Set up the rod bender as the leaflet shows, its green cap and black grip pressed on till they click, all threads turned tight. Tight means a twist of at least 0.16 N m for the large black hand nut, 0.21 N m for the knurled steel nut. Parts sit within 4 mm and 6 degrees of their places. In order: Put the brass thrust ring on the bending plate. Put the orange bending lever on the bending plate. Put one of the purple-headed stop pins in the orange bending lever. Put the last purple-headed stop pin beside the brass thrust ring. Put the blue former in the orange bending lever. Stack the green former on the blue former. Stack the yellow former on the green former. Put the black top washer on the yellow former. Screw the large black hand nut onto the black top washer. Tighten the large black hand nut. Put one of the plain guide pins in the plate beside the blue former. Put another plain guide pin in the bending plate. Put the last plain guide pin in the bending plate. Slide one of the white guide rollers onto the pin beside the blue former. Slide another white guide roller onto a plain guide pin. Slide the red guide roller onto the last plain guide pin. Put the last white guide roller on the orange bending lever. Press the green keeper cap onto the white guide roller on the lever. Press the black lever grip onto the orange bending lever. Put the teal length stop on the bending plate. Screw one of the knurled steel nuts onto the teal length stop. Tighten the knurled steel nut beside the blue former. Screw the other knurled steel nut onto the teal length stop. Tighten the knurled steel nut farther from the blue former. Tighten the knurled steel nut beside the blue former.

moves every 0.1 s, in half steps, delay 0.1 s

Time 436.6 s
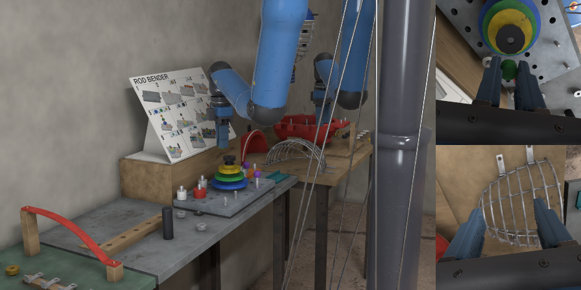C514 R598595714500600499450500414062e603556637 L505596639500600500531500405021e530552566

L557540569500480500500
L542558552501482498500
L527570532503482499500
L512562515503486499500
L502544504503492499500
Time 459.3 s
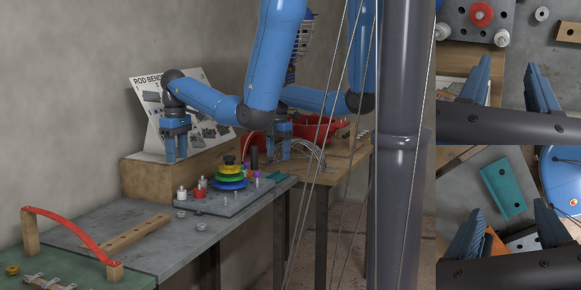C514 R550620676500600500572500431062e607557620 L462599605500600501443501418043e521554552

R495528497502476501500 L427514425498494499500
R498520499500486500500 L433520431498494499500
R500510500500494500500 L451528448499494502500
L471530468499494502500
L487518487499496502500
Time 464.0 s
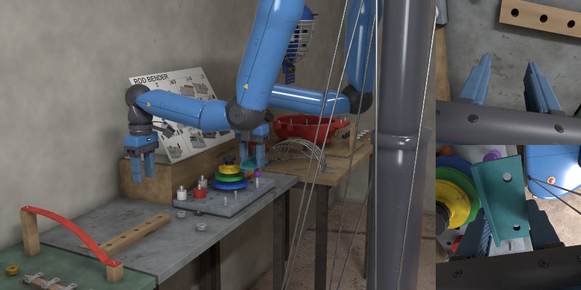C514 R520608617500600500585500448046e597557622 L444606586500600500449500414043e515553549

R423514427499498502500
R437536439499496502500
R453554455
R475552476
R489540491
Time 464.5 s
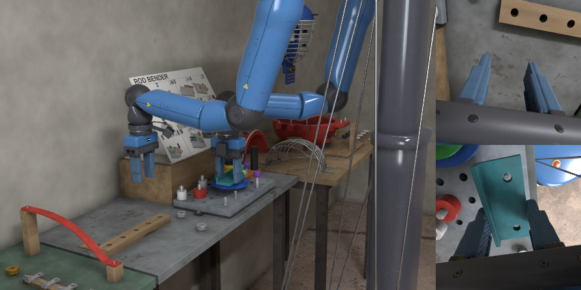C514 R504618601500600500586500450046e581554618 L444606586500600500449500414043e515553549

R498522499
hold
R500498500
hold
hold
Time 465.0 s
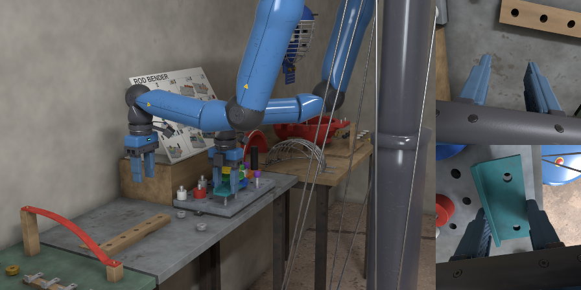C514 R503622601499600500586500449046e581554618 L444606586500600500449500414043e515553549

hold
R500506500
R502516501
R502526501
R500530500
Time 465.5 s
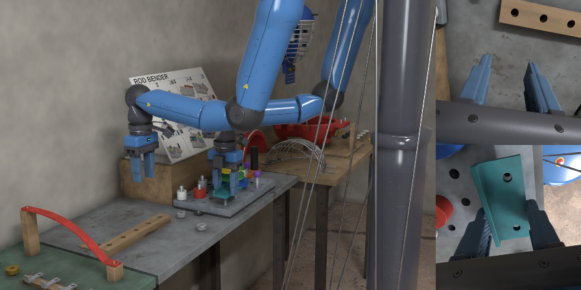C514 R503625601499600500586500450046e580554618 L444606586500600500449500414043e515553549

R500526500
R500518500
hold
R502502501500498500500
hold
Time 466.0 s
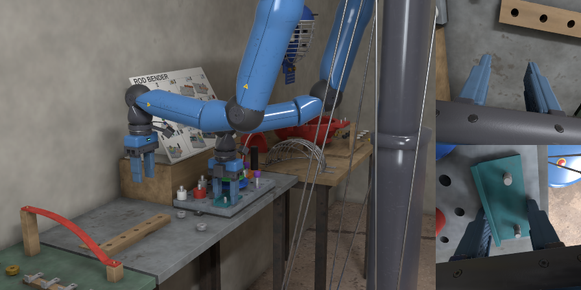C514 R503630601500600500586500450046e579554618 L444606586500600500449500414043e515553549

R500500500500500500500
R500502500500500500512
hold
hold
hold
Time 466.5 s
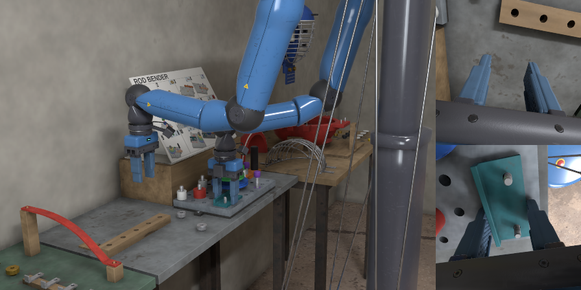C514 R503630601500600499587499450047e579554618 L444606586500600500449500414043e515553549

hold
hold
R502496501 L502500501500498500500
R500486500 L506502502500494500500
R502472501 L513508502500490500500
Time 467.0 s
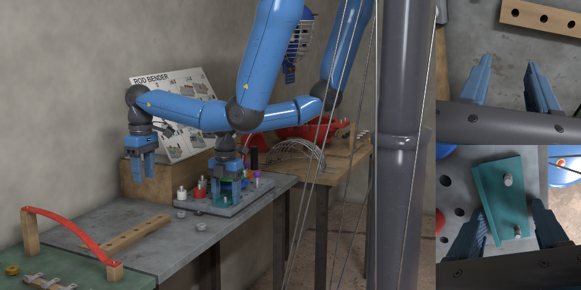C514 R503629601500600500587500450058e579554618 L445607587500600500451500413043e515553549

R515456510 L522514503500482500500
R532446524 L529518503500474500500
R553450540 L536522504500468500500
R572458555 L539524507502466501500
R582468561501500498500 L542526506500464500500
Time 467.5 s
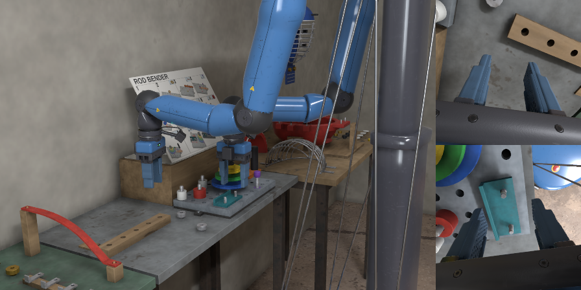C514 R514616609500600499587500450058e593557621 L453612588500600500474500403043e522555547

R583476563 L542526506500464500500
R582480564 L544532506500466500500
R582482564 L549536506500466500500
R582482564 L544534506500464500500
R583482563 L538530504503466499500
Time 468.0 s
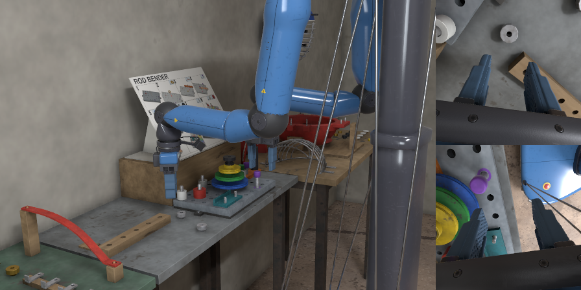C514 R536610627500600499587500450058e616557622 L465621590500600500509500400043e530557543

R583484563 L529526503503468499500
R578486559 L518520502500470500500
R563488549 L509514501500478500500
R546490535 L502508501500486500500
R526496519
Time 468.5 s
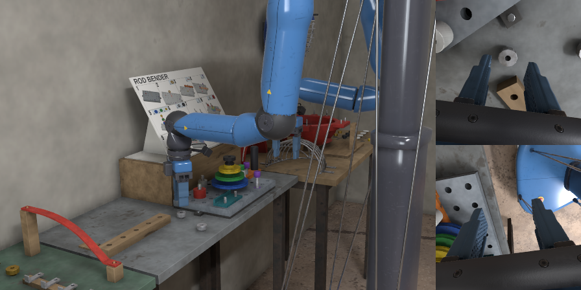C514 R555606642500600499587500450058e629553613 L470626590500600500533500405043e533557541

R507500507
L500500500
hold
hold
hold
L501498498
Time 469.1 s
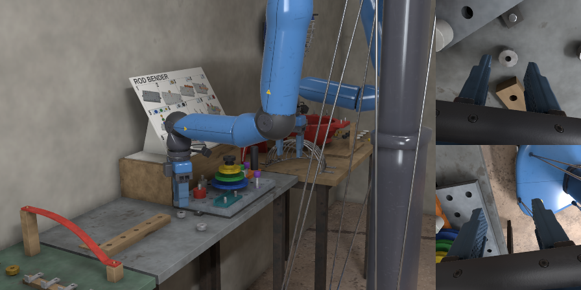C514 R556606643500600500587500450058e630553612 L470627590500600500533500406043e533557542

hold
hold
hold
L500506500500504500500
L500514500500510500500
L499524502500516500500
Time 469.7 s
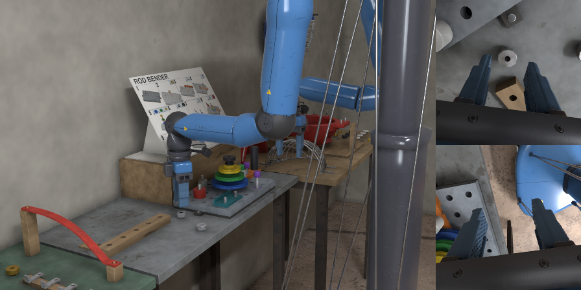C514 R556606643500600500587500450058e630553612 L470628590500600500530500405043e533557542

L499532502500518500500
L499530502500514500500
L500522500
L500512500500502500500
hold
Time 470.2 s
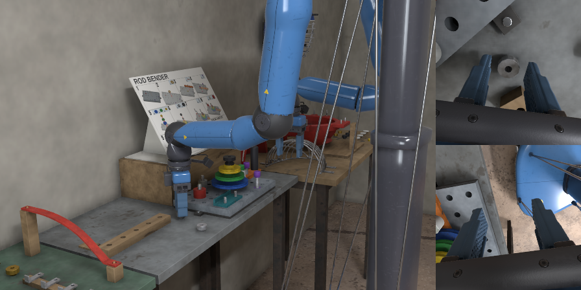C514 R556606643500600500587500450058e630553612 L470635590500600500520500402043e531557543

hold
L500498500500500500460
L500498500500500500460
L500500500500500500460
L500500500500500500460
hold
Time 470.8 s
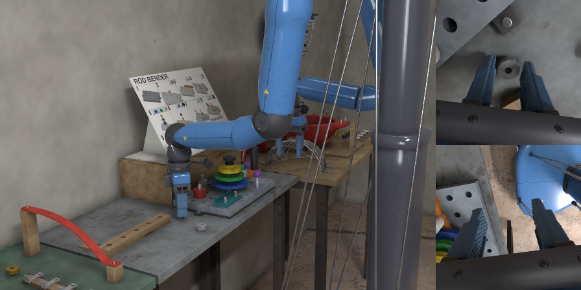C514 R556606643500600500587500450058e630553612 L470635590500600500519500402027e531557543

hold
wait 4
L500492500500496500500
L503482499500490500500
L508474503500482500500
L516470506500474500500
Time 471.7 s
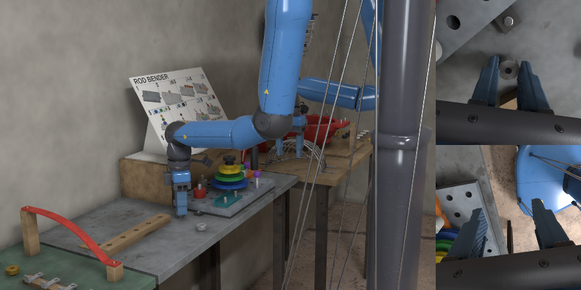C514 R556606643500600500587500450058e630553612 L470632590500600500525500403026e532557542

L528466512500468500500
L538466518500466500500
L551468524501466498500
L563470528501466498500
L573472534500466500500
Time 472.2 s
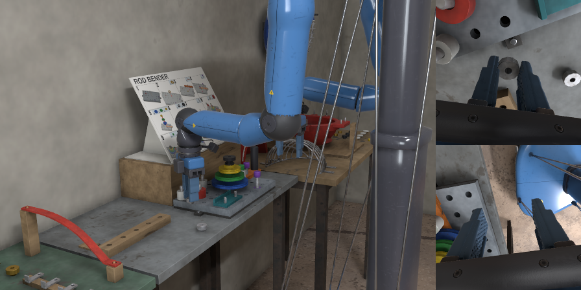C514 R556606643500600500587500450058e630553612 L481623595500600500553500416026e538557538

L580474539500466500500
L583478541501464498500
L581484537501464498500
L570490532501466498500
L556498528501466498500
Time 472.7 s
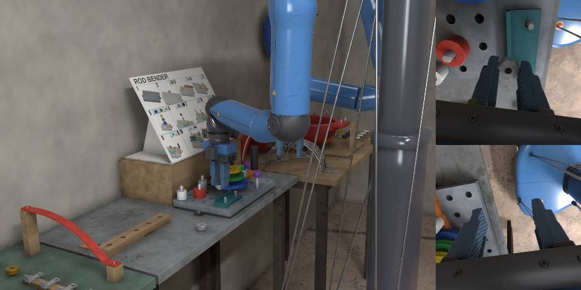C514 R556606643500600500587500450058e630553612 L503617606499600500578501438026e541557535

L538506518499468497500
L523510513501472498500
L512508508500478500500
L504506501500486500500
L500504500
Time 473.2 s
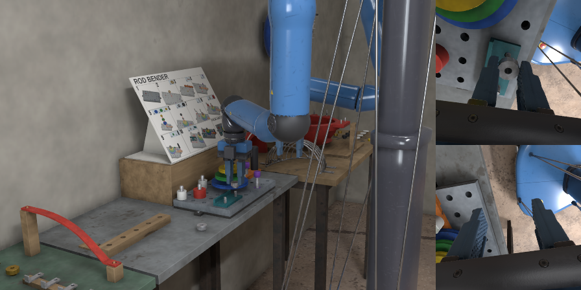C514 R556606643500600500587500450058e630553612 L510619610500600500592500460026e540557535

L500502500500498500500
hold
hold
L500506500
L498514499
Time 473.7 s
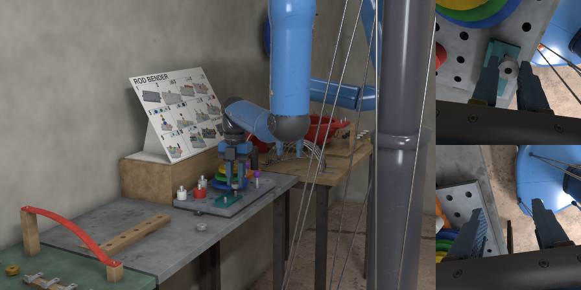C514 R556606643500600500587500450058e630553612 L510620610500600500593500462026e540557536

L497518501
L499520502
L500518500
L501512498
hold
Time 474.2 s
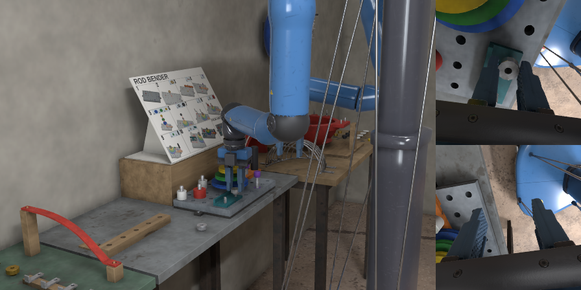C514 R556606643500600500587500450058e630553612 L510625610500600500592500462026e540557536

hold
L499502497500546500500
L498502499500590500500
L498502499500604500500
L498502499500606500500
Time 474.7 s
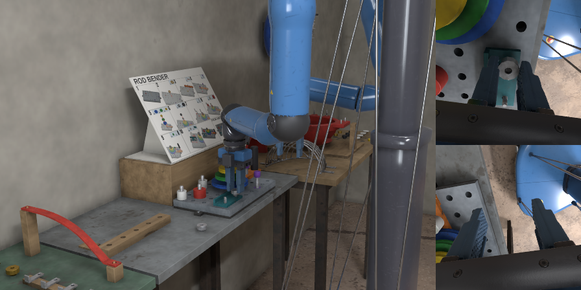C514 R556606643500600500587500450058e630553612 L510625610500600500568500426026e540557536

L498502499500608500500
L498502499500606500500
L498502499500606500500
L500502500500608500500
L500502500500606500500
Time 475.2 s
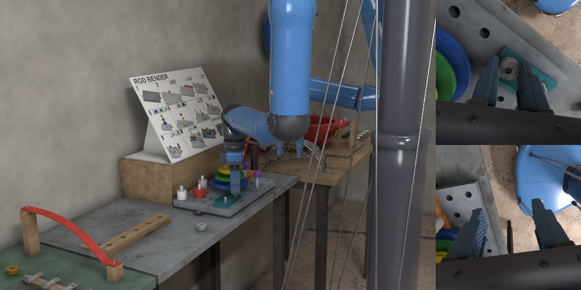C514 R556606643500600500587500450058e630553612 L510625610500600500473500404026e540557536

L500502500500606500500
L500502500500606500500
L500502500500606500500
L500502500500608500500
L500502500500608500500
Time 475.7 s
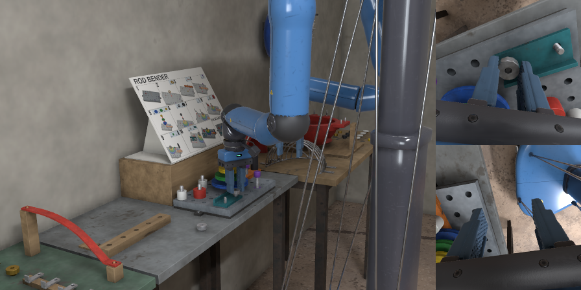C514 R556606643500600500587500450058e630553612 L510625610500600500404500472026e540557536

L500502500501606498500
L500502500501606498500
L500502500500608500500
L502502501500606500500
L502502501500606500500
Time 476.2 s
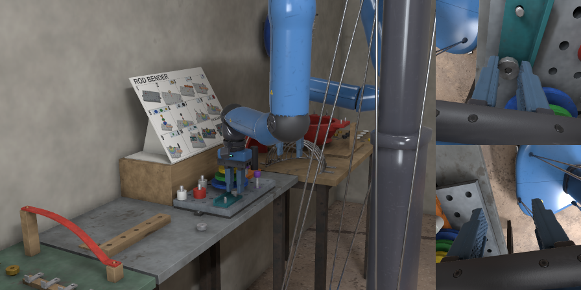C514 R556606643500600500587500450058e630553612 L510625610500600500426500567026e540557536

L502500501500608500500
L502500501500606500500
L502500501500606500500
L502500501500606500500
L501500498500606500500
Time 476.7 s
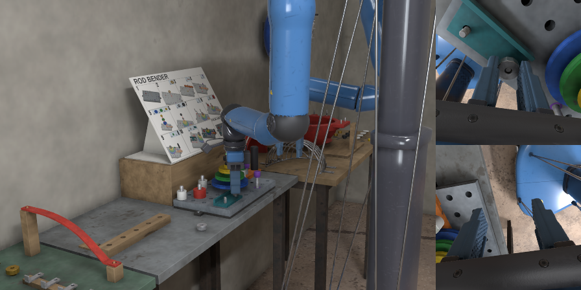C514 R556606643500600500587500450058e630553612 L510625610500600500519500598026e540557536

L501500498501606498500
L501500498500598500500
L501500498500560500500
hold
hold
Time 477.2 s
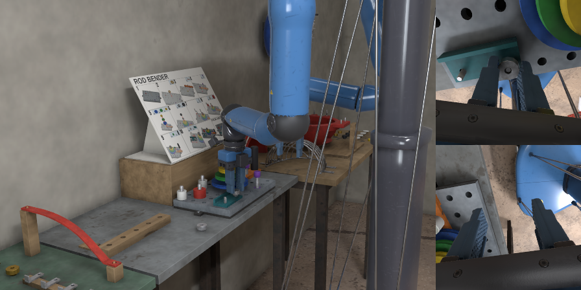C514 R556606643500600500587500450058e630553612 L510625610500600500582500557026e540557536

L501500498500500500500
L501500498500500500510
L501500498500500500508
hold
hold
hold
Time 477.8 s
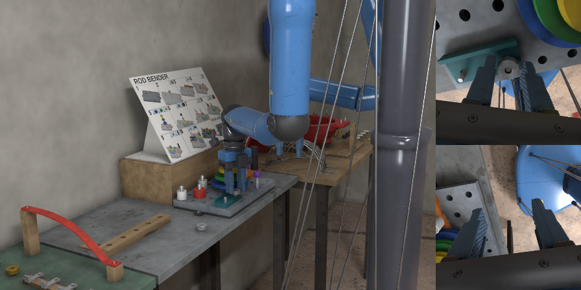C514 R556606643500600500587500450058e630553612 L510625610500600500583500556034e540557536

hold
L499500502500492500500
L499500502500454500500
L500500500500414500500
L500500500500396500500
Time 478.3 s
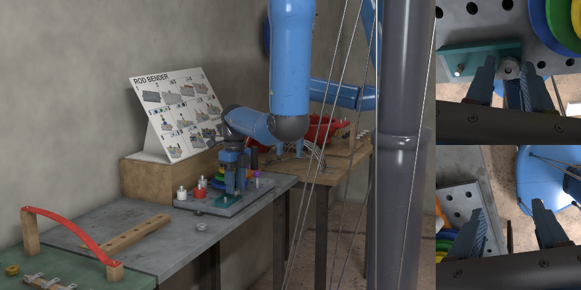C514 R556606643500600500587500450058e630553612 L510625610500600500558500581034e540557536

L500498500500394500500
L500498500500394500500
L500500500500394500500
L500500500500394500500
L500500500500392500500
